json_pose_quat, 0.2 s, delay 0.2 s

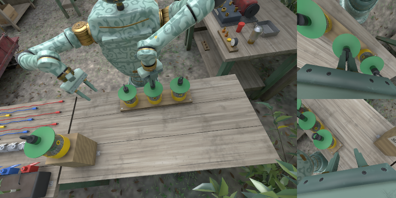R 432 -201 1059, 23 41 -88, 87 -50 0, 46. L 377 102 1010, 0 0 -100, -42 91 0, 7. Base. Camera 814 117 1581, -51 -7 -86, 8 99 -12
{"right": {"position": [0.432, -0.201, 1.059], "rotation": [0.123, -0.840, -0.485, -0.209], "gripper": 0.046}, "left": {"position": [0.377, 0.102, 1.010], "rotation": [0.001, -0.214, 0.977, 0.000], "gripper": 0.007}, "base": [0.000, 0.000, 0.000]}

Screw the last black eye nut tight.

{"right": {"rotation": [0.124, -0.840, -0.485, -0.209]}, "left": {"rotation": [0.000, -0.067, 0.998, 0.001], "gripper": 0.004}}
